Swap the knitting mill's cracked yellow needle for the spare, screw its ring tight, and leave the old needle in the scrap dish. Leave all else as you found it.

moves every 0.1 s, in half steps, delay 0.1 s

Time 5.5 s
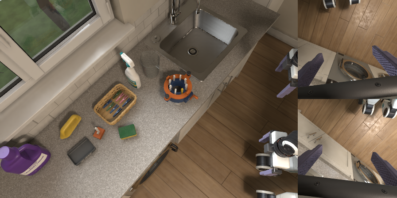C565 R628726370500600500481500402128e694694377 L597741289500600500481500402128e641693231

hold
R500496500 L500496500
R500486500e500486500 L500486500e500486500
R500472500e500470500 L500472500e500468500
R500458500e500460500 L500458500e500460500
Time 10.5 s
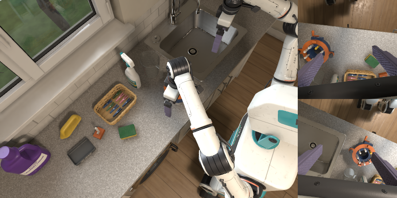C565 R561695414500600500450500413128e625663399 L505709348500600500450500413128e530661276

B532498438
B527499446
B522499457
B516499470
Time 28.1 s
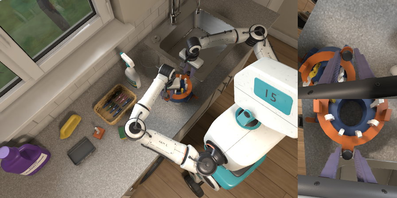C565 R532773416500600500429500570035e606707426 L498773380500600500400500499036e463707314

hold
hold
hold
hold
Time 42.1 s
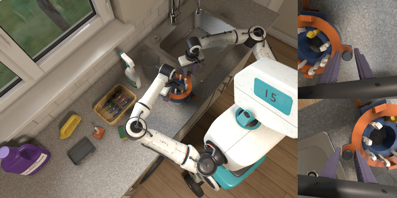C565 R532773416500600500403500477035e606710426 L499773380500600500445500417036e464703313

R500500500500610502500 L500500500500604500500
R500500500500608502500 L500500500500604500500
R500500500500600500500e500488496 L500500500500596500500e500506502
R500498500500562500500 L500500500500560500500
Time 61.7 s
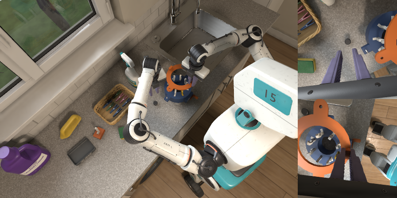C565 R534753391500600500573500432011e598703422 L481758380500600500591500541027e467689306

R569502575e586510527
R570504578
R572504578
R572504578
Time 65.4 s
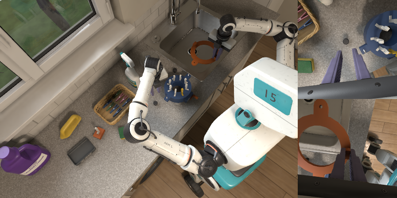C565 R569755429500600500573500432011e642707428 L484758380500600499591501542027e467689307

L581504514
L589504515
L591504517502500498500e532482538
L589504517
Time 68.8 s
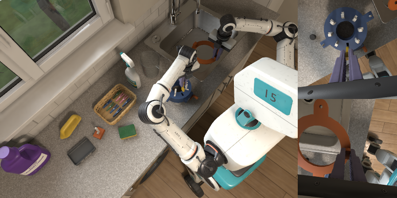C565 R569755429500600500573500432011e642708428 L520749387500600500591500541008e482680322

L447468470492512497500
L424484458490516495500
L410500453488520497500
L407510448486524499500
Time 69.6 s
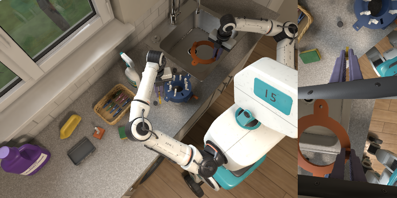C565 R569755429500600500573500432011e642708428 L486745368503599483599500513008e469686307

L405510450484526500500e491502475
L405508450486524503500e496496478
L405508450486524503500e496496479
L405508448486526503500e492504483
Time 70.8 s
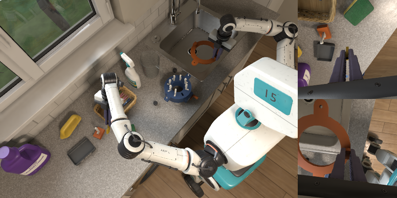C565 R569755429500600500573500432011e642707428 L421751334479587455590499457008e462692294

L400508454487526509500
L400508454489526511500
L400508456489526511500
L400510456489524511500e488526479
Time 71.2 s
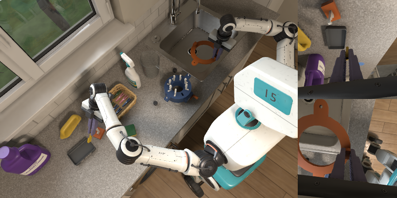C565 R569755429500600500573500432011e642707428 L399754323465581452580499441008e459696290

L400514456491524511500e484534478
L411524463493522511500e484540476
L432536473495516510500e488538483
L457546484497510506500e491532489
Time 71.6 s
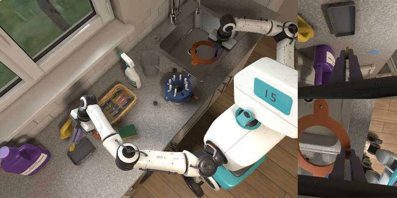C565 R569755429500600500573500432011e642708428 L379758313453575453570499429008e457703286

L481554494
L494556499500502502500
L500552502e494528497
L502536502e494524497
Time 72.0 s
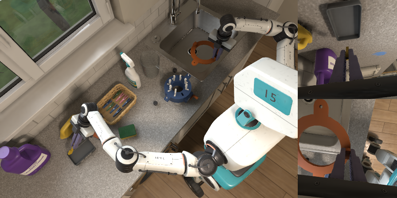C565 R569755429500600500573500432011e642708428 L375770312450573453568500426008e455709285

L500516500
L500504500
hold
hold
L502518496
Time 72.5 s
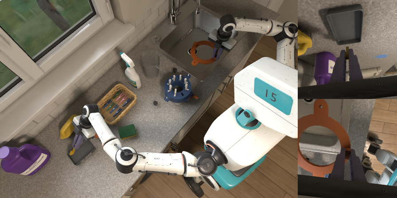C565 R569755429500600500573500432011e642707428 L375773312450573454568500426008e454713284

L505536492
L505546492
L502544498
L500536500
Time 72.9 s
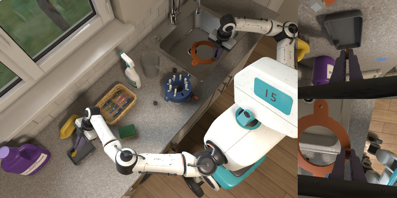C565 R569755429500600500573500432011e642707428 L375780311450573454568500426008e454715283

L500524500
L500512500
hold
hold
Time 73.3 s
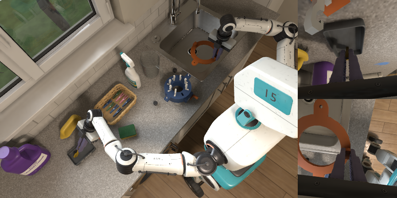C565 R569755429500600500573500432011e642707428 L375786311450573454568500426008e454717284

L500500500500500500522
hold
hold
hold
L502496500
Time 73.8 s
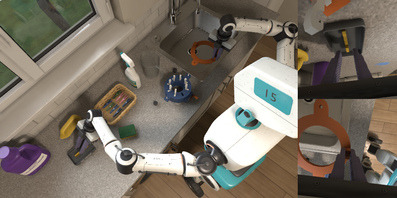C565 R569755429500600500573500432011e642707428 L375786311450573454568500426030e454717284

L502478500
L500456502502498498500
L505440507509492489500
L515434512518484480500
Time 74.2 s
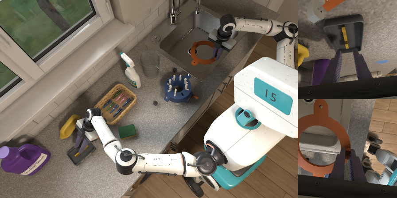C565 R569755429500600500573500432011e642707428 L375781311450574454568500427030e454715283

L528444523529478475500
L540462538535474469500
L553484556539472470500
L561500569541472472500
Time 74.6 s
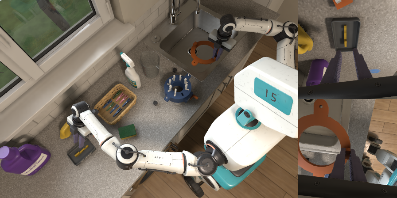C565 R569755429500600500573500432011e642707428 L381769316472590465579500438030e455711289

L563506573541472474500
L561508571538474478500
L548508557530480485500
L534504540519488492500
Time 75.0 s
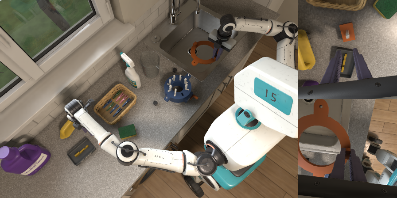C565 R569755429500600500573500432011e642707428 L395769332496600491590500456030e455711290

L518502520
L505502507502498498500
hold
hold
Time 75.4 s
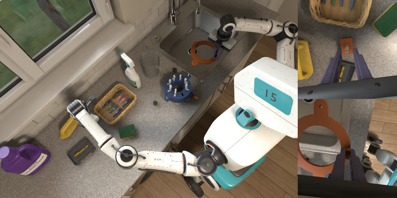C565 R569755429500600500573500432011e642707428 L400770338500600500592500462030e455712287

L500500498
hold
L498508500
L496522500
L498534502
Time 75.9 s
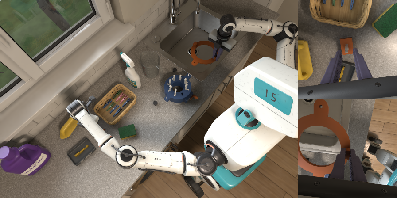C565 R569755429500600500573500432011e642707428 L400771338500600500592500462030e454713287

L498540502
L500538500
L500532500
L500522498
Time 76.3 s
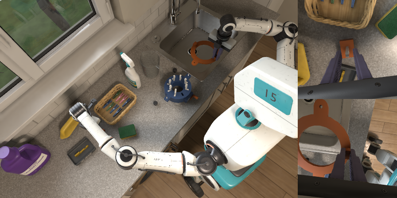C565 R569755429500600500573500432011e642707428 L399779338500600500592500462030e454716287

hold
hold
hold
hold
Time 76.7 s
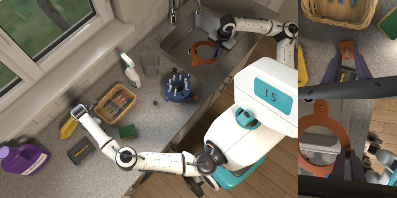C565 R569755429500600500573500432011e642707428 L399782338500600500592500462030e454717286

L500500500500500500471
hold
hold
hold
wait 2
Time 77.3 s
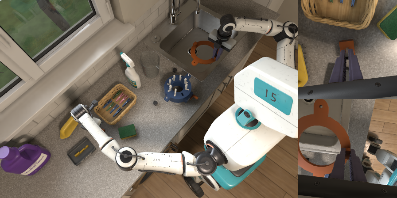C565 R569755429500600500573500432011e642707428 L399782338500600500592500462008e454717286

L500496500
L500478500
L500458500
L500446500
L502442502
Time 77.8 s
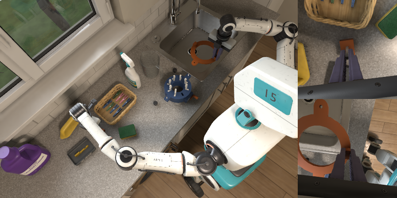C565 R569755429500600500573500432011e642707428 L399777338500600500592500462008e454715286

L508440505500496500500
L519438508500490500500
L547448517500484500500e504472484
L574460528500482500500
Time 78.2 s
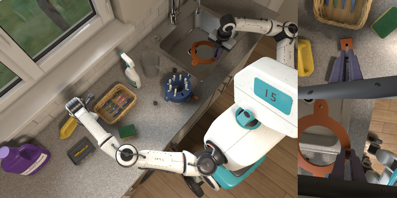C565 R569755429500600500573500432011e642707428 L401763339500600500594500465008e455710288

L587472533500482498500
L593480538500484498500
L594486540500484498500
L597486538500482498500
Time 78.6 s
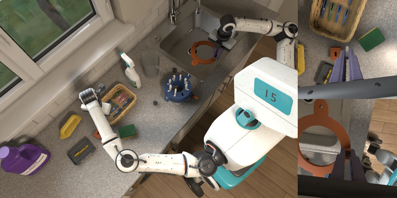C565 R569755429500600500573500432011e642707428 L419756346499600500598501478008e456706282

L597486538500482496500
L594486540500482498500e504484517
L596486540500482498500e506480521
L597486538500482498500e507480525
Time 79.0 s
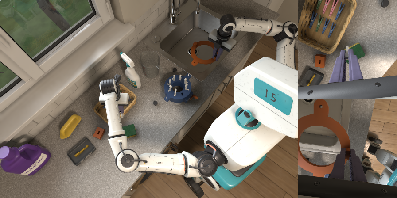C565 R569755429500600500573500432011e642707428 L440753354499600500600501492008e456704283

L595486538500482498500
L593486538500482498500
L593486538500482498500
L595486538500484498500
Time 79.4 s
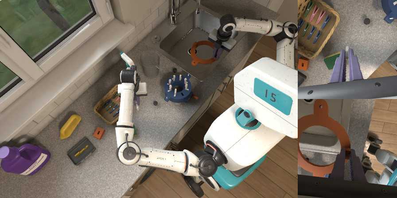C565 R569755429500600500573500432011e642708428 L461750363499600500600501506008e458700290

L595484538500484500500
L593484538502482500500e525468549
L595486538502482498500
L595486538500482498500
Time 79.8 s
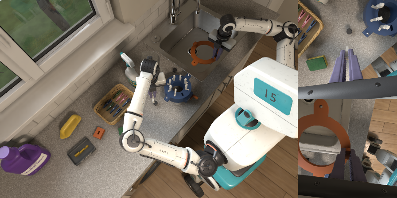C565 R569755429500600500573500432011e642707428 L482747371499600500598501519008e462694301

L592484540500482498500
L592486540500482498500
L593490538500484500500
L589498535502484500500
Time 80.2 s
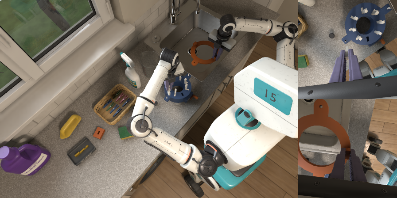C565 R569755429500600500573500432011e642707428 L503743380500600499595500532008e471688314

L572516527502488498500e536488540
L548532519502492498500
L525548511
L508556503
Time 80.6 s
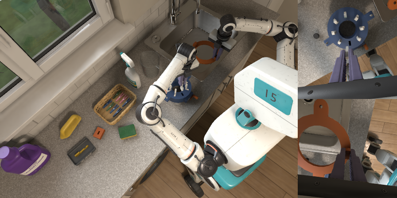C565 R570755429500600500573500432011e642708428 L519747386500600500591500541008e479686323

L500552500500500500500
L498542500
L500526500
hold
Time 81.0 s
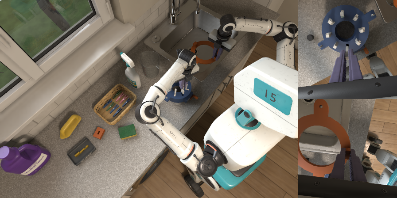C565 R569755429500600500573500432011e642708428 L520758387500600500591500542008e477690325

hold
hold
L504506500501500514500
L508512503499500526500
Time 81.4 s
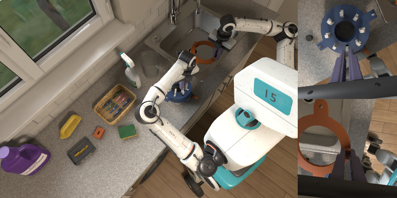C565 R569755429500600500573500432011e642708428 L520759387499600500591501542008e477691325

L508514503500500520500
L504512500
L498510498
L498508500500500500500
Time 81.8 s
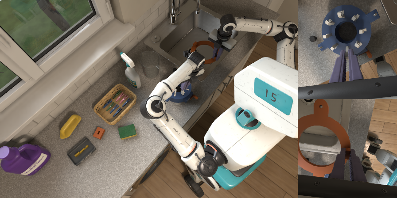C565 R569755429500600500573500432011e642708428 L522762387487599500590512542008e482688329

L504504500
L506502499
L504502496500502498500
L502502498500502496500
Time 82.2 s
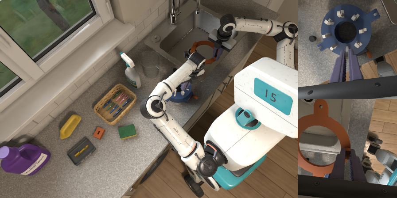C565 R569755429500600500573500432011e642708428 L522763387487599500590512542008e483688330

L498502500499500490500
L494502499499498486500
L494502499500500484500
L494502499501500486500
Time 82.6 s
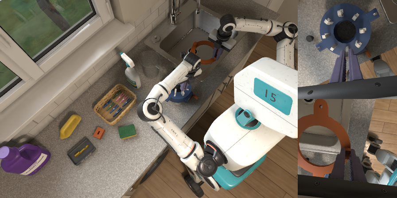C565 R569755429500600500573500432011e642708428 L521763387495600500591505542008e479690328

L496504500501500492500
L498506500
L500508500
L498508502
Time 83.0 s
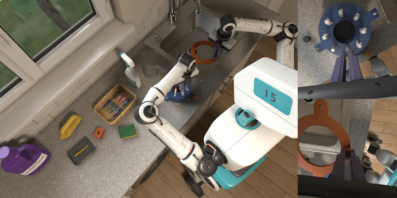C565 R569755429500600500573500432011e642708428 L520764387500600501591500541008e476693326

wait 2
L500500500500500500500
hold
L500502500
L500514500
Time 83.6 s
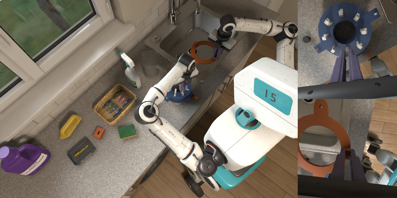C565 R569755429500600500573500432011e642708428 L520765387500600500591500541008e476693326

L500524500
L500526500
L500522500
L500514500
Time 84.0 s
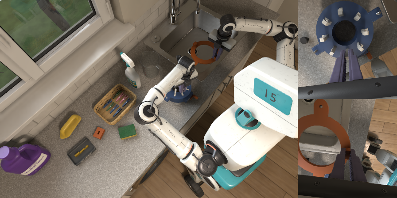C565 R569755429500600500573500432011e642708428 L520770387500600500591500541008e475695327

hold
hold
L500500500
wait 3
L500500500500500500522
hold
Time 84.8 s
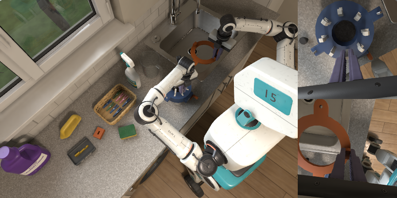C565 R569755429500600500573500432011e642708428 L520770387500600500591500541008e475696327

hold
hold
hold
hold
R495500493 L500492500
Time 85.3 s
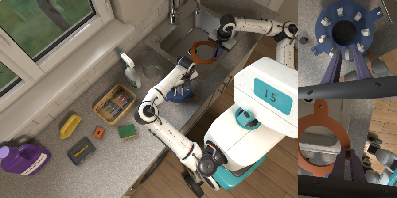C565 R569755429500600500573500432011e642708428 L520771387500600500591500541030e475696327

R482500480 L500472500
R465500464 L496452498500498500500
R451502449 L488442497500492500500
R442504438 L472446495500482500500
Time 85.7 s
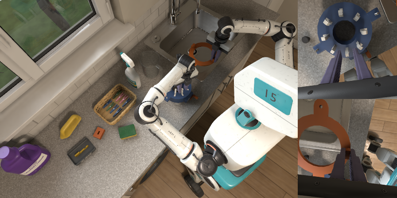C565 R565755425500600500573500432011e638707428 L520765387500600500591500542030e476693326

R439504433e436482497 L439464490500470500500
R437504431 L411484483500460500500
R435502431 L399498482500458500500
R435502431 L397508481500460500500
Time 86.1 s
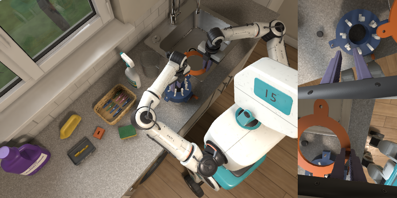C565 R552756411501600500573500432011e623704428 L508756384500600500580500561030e472691318

R437504433 L397516481498460500500
R439504433e430486479 L409530483498462500500
R440504436e434486475 L439556488500468502500
R447502444e440490474 L466578495500476502500
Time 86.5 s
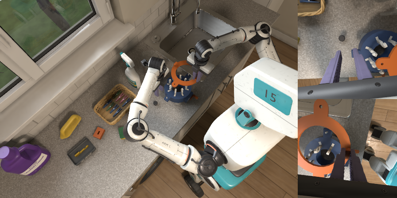C565 R538757395501600500573500432011e606701424 L486760380501600500558500582030e465695308

R460502458500498502500e454494479 L486588499e488532499
R475500473 L498586500e491528505
R489500489 L502568500
L502544500
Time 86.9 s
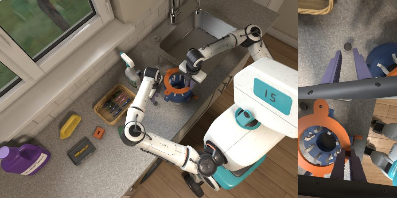C565 R529757386500600500574500432011e595699419 L481779380500600500548500588030e462702308

L500518500
L500504500
hold
hold
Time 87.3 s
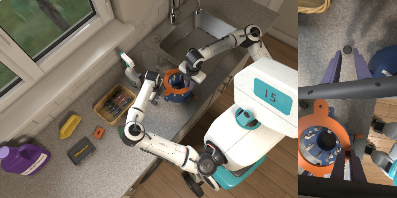C565 R528757385500600500574500432011e595700419 L481784380500600500549500587030e461704308

R500520500
R500540500
R500546500
R500544500
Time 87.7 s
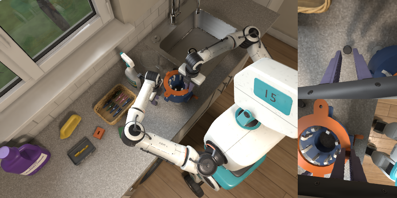C565 R529763385500600500574500432011e595702420 L481784380500600500549500587030e461704308

R500534500
R500524500
R500512500
R500504498500500500500
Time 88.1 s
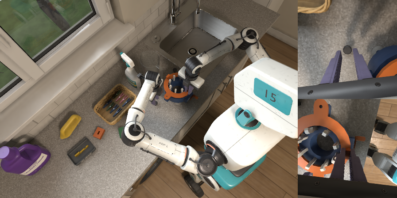C565 R529770385500600500574500432011e594706421 L481784380500600500549500587030e461704308

hold
hold
R500506500
R500514500
R500516500
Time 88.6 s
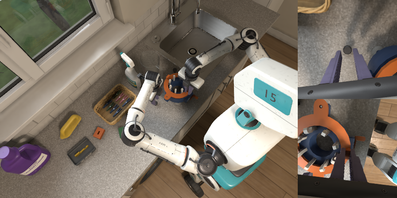C565 R529771385500600500574500432011e594707421 L481784380500600500549500587030e461704308

R500514500
R500510500
hold
hold
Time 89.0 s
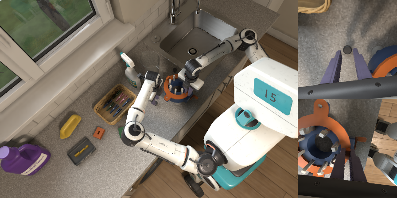C565 R529774385500600500573500432011e594708421 L481784380500600500549500587030e461704308

R500500500
hold
hold
hold
R500500500500500500520
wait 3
R500498500
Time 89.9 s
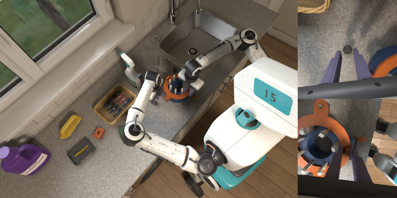C565 R529774385500600500574500432031e594708421 L481784380500600500549500587030e461704308

R500484500
R500462500
R500446502
R498438502500498498500
